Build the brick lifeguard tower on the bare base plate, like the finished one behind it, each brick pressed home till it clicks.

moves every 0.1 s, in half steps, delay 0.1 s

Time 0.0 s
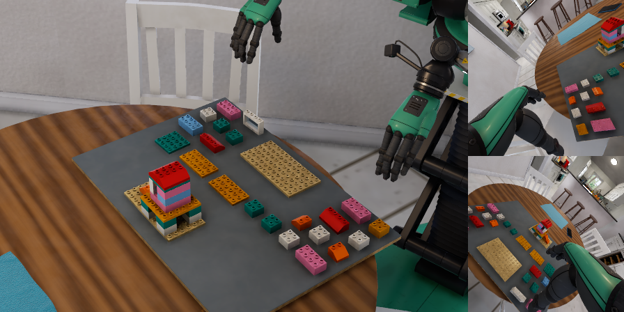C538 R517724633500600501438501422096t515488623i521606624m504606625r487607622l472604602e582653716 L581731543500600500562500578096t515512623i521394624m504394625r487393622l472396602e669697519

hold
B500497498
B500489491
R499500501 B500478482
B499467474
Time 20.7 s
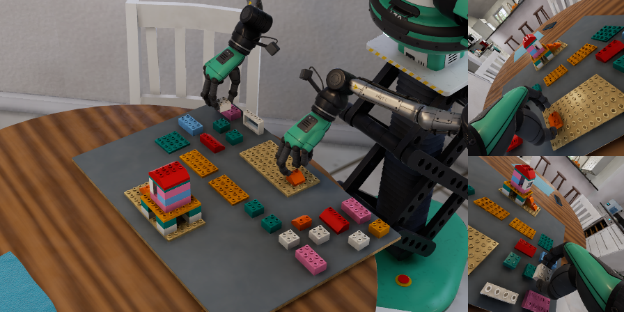C538 R494770646500600501415501447027t515526624i523568625m506568626r490543556l478542551e514690739 L536774589500600500581500558040t515481625i524426626m506425625r490459566l479461560e625719551

L500534506t500494500i500506500m500505500
L500518503t500494500i500506500m500505500
Lt500496500m500505500
Lt500492498i500505499m500503499l500500499
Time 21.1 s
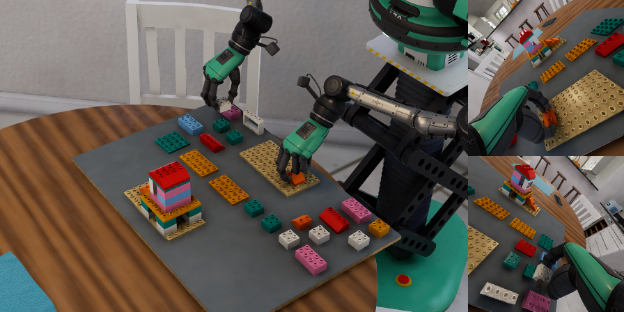C538 R494770646500600501416501447027t515526624i523568625m506568626r490543556l478542551e514690739 L536780589500600500580500560030t515476625i524431626m506430625r490459566l479461560e624722552

L500502500t501483495i499510497m499507497r500500497l501500497
Lt502474491i498514495m499511495
L500498500t504466486i497518494m499515494r500500497l501499497
L500494500500502500500t504462483i497520493m500517493r500500497l501500497
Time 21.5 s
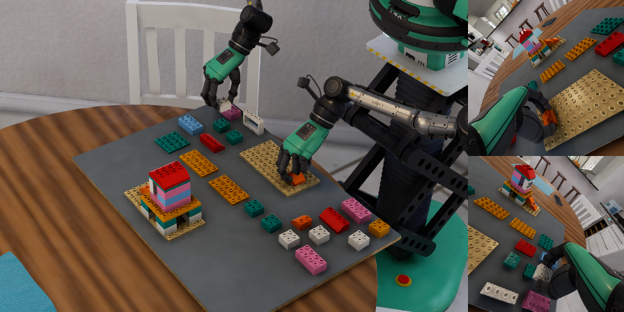C538 R494770646500600501416501447027t515526624i523568625m506568626r490543556l478542551e514690739 L536780590500600500580500560026t515473624i523432625m506432624r490459563l479461557e624722552

L500496500t505461482i498521493m500518493l501500498
L500502500500502500500t505462482r500500497l500500498
L501504499t504464484i498520493m499517493l500500498
L503500497t504468487i497519494m499516494r500499497l500500498
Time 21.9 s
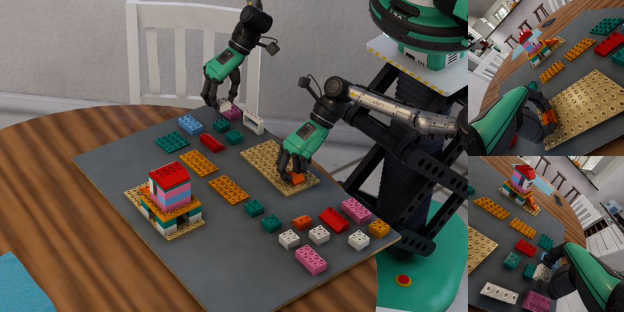C538 R494770646500600501416501447027t515526624i523568625m506568626r490543556l478542551e514690739 L536780589500600499581500559025t515472624i524432625m507432625r490460559l479461554e624722552

L504500499t503472489i497517495m499514495l500499498
L503500503t503474490i498515495m499512495r500499498
L500500506t503476492i498514496m499512496l500499499
L497500506t503477492m499511496r500499499l500499499
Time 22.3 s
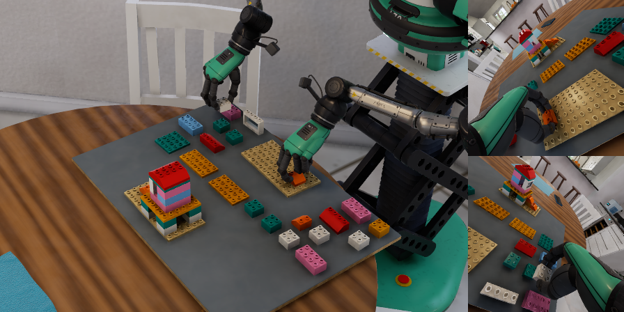C538 R494770646500600501416501447027t515526624i523568625m506568626r490543556l478542551e514690739 L537780590500600499581500559026t515473624i524432625m507432625r490459557l479460552e625722552

L494500503i498513496
L494500497m499510496r499499499l500499499
L497500494t503475491i498514496m499511496
L500500494t503472490i498515496m500512496
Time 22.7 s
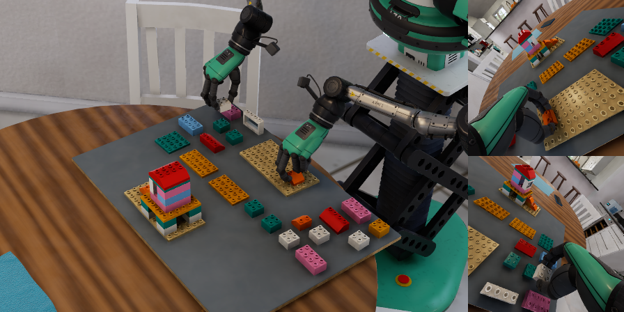C538 R494770646500600501416501447027t515526624i523568625m506568626r490543556l478542551e514690739 L536780590500600499581500558026t515473624i523432625m506432624r490458556l478459551e624722552

L503502497t503471489i498516495m500513495
L503508500t503470489r500499500
L506522500500500500500t503471489e501500501
L507534499
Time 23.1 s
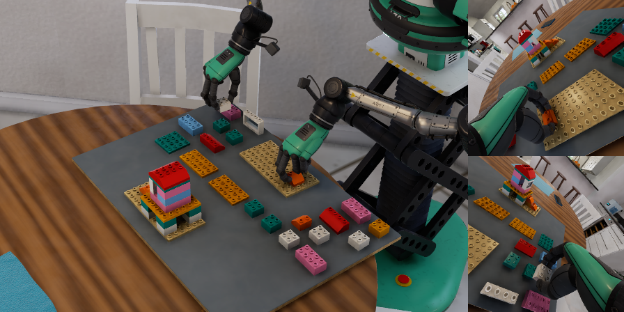C538 R494770646500600501416501447027t515526624i523568625m506568626r490543556l478542551e514690739 L536780589499600499581501558026t515473624i523433625m506432624r490457556l478458551e624721552

L506534497
L506534497t504467487i498517495m499514495
Lt505464484i498519494m499516494
Lt505462483i498520493
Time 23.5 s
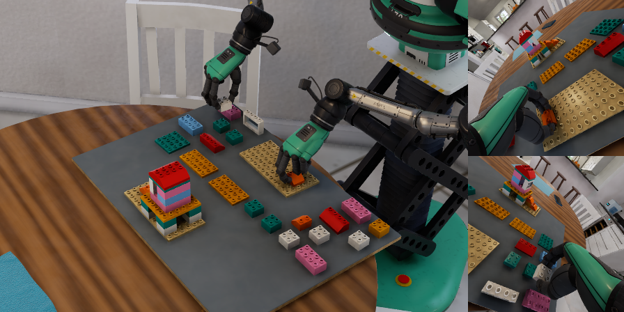C538 R494770646500600501416500446027t515526624i523568625m506568626r490543556l478542551e514690739 L536781589498600499581502558025t515473624i523433625m506433623r490457556l478458551e625721552

L507528499t504470489i499515496m500513496
L504516499500500497500t501490498i499505499m500504499
L500502500499500499500t500501500i500499500m500499500
L500500500t500501500
Lt500501500i500498500m500499500
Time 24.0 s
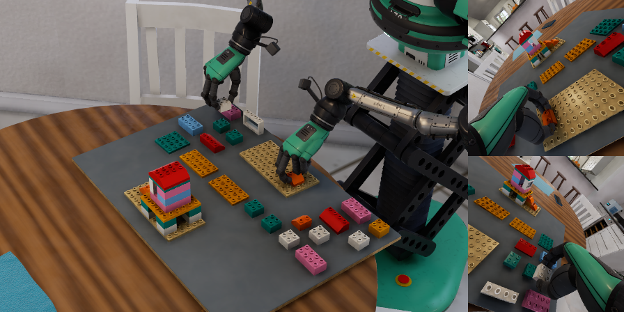C538 R494770646500600501415501447027t515526624i523568625m506568626r490543556l478542551e514690739 L535780589499600499581502558029t515475624i523432625m506431623r490457556l478458551e624721552

L501498501t500501500i500498500m500498500
L501492501t500503500i500496500m500496500
L500478500t500503500
L497466497t500504500m500498501r500501502l500501501
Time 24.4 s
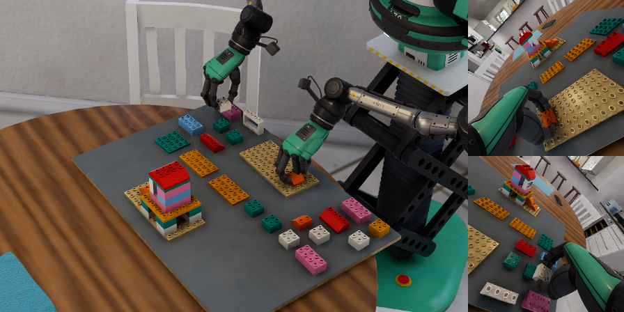C538 R494770646500600501416501447027t515526624i523568625m506568626r490543556l478542551e514690739 L536779589499600498581502558034t515477624i523428625m506428623r490457556l478458551e624721552

L486456486i500499500r500500504l501503503
L476456476501502499500i500499500m500499501r500501504l501502505
L474486473m500499501
L478520477501502499500r500503504e494496500
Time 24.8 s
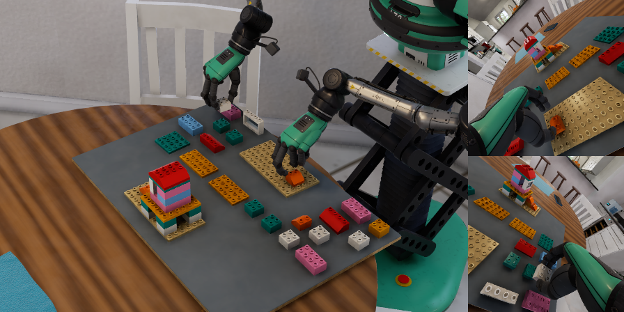C538 R494770646500600501415501447027t515526624i523568625m506568626r490543556l478542551e514690739 L533772587499600499582501558039t515480624i523427625m506427624r490457560l478461554e624718551

L489534488r500502505l500500502
L497528494
L501538501l500500502
Rt499509498m500497500 L501550501r500500501
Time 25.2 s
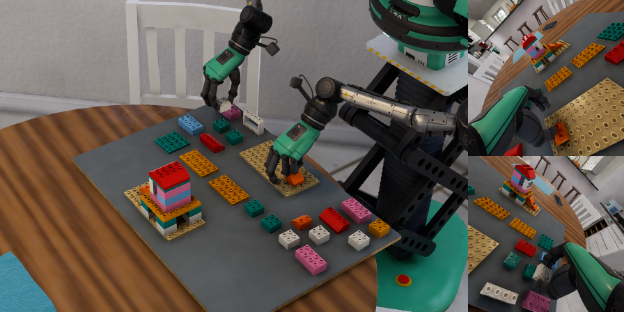C538 R494770646500600501416501447027t515526624i523568625m506568626r490543556l478542551e514690739 L530777583500600499582500557040t514481624i523426625m506426625r490460565l478461557e623719552

L504548499t502499501r500500501l501500502
L506548497
Lt505499502
Rt501507498m500496498 Lt505500503
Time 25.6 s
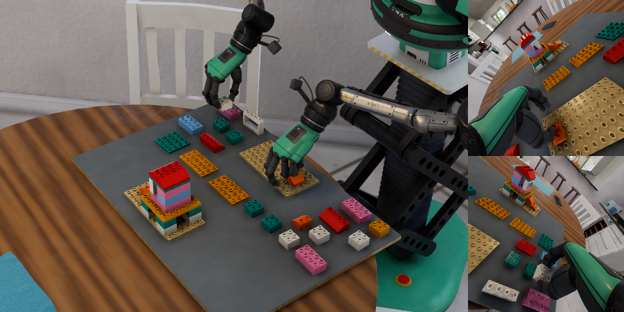C538 R495769646500600501416500447028t514526624i523568625m507569626r490543556l478542551e514690739 L530778584500600501582500557040t512481623i523426625m506426625r490460566l479461559e622719552

Rt501506499i500496499r500500501l500500501 L506542497t506499503
L504522499t507499503
R499500496t502510498i500495499m500496499 L504500499497500503500t507499502
R507500487t502513497i499494498m499495498l501500500 L509490492t507501502
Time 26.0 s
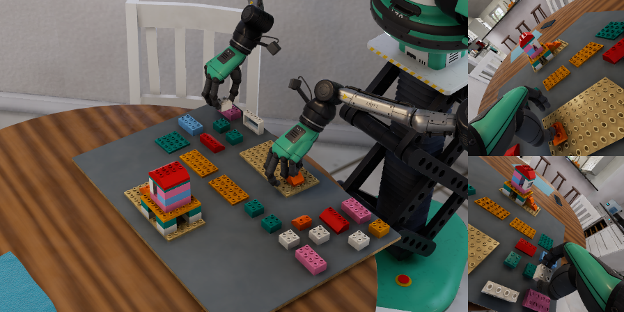C538 R494770646500600501416500447028t514525624i523568625m507568626r490543557l478542552e514690739 L530777584502600501582498557038t513479625i523426625m506426625r490460566l479461559e623719552

R524498476 L519482479t506501501
R554496459m500494498r500500499 L543482450497496503500t502501500e554474476
R580498439501498501500t502514497i500493499 L565488423499494501500t497500499e583466470
R596502421t502516496i500492498m500493498 L581496402500494500500t496500498i500499500e605464474
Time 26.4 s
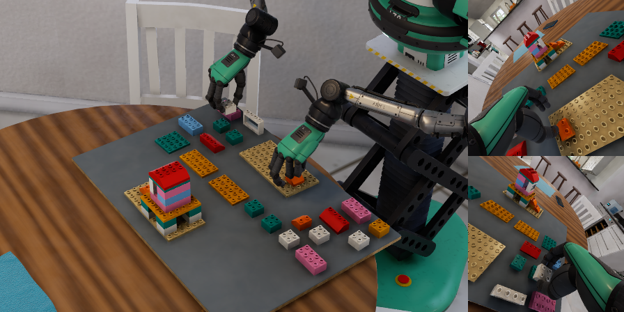C538 R501769640500600501416500446027t515526624i523568625m506568625r490543557l478542551e510691730 L536775577500600500582500558040t519481626i523426625m506426625r490460566l479461559e633715548

R603510414501498501500t502517496i499491498m499492498 L585500393500494500500e613462482
R598522420t502515496i499492498m499493498 L587504391500494500500
R583534434t502514496 L587504397500494500500
R552538458t502513497i499493498m500494498e501526424 L582504404500494500500
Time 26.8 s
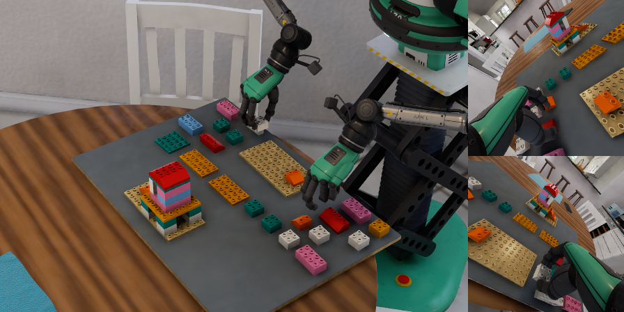C538 R521772623499600502416500446027t515526624i524568625m506568626r490543556l478542551e506695706 L553775555500600500579500561040t516480624i523425625m506426625r490460566l479461559e656707545

R523534481t501512497l500500499 L572504414t499500500
R504522496i499494499m500495499 L552504436500496500500
L532502461
L514502483
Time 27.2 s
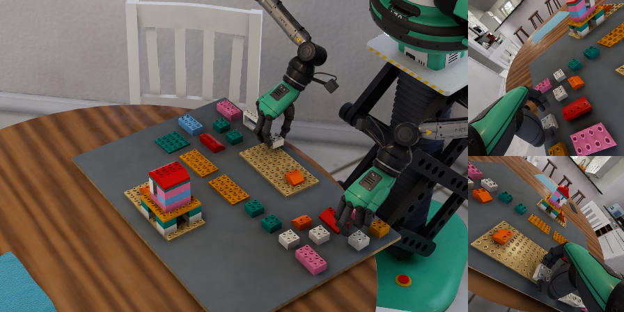C538 R526778619499600502416500446027t515526624i523568625m506568626r490543556l478542551e507697700 L566776540500600500577500563040t515480624i523425625m506426625r490460566l479461559e668702548

hold
Rt501510498
Rt501509498m500495498 L500500500
Rt501508498i499495498m500496498 L500502500
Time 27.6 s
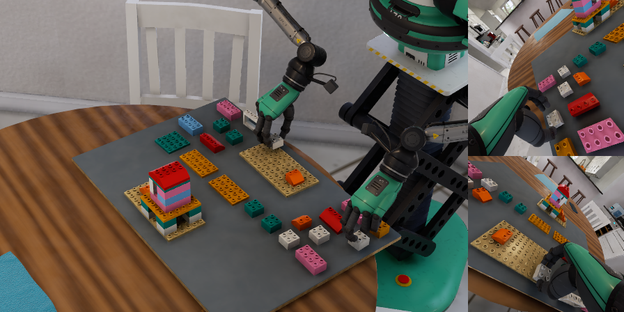C538 R526778619499600502416500446027t515526624i523568625m506568626r490543556l478542550e507697701 L568776538500600500577500564040t515480624i523425625m506426625r490460566l479461559e669702548

R499510501500498500500i500495499m500496499l500500501 L499518501
R496518501500496500500t501509498 L497534503499500499500t500498500i500502500m500503500
R497516500t502514497i499494499m499495499 L499532501t500496500i500504500m500505500
R501506499t502515497i499493498m499494498 L499518499m500505500
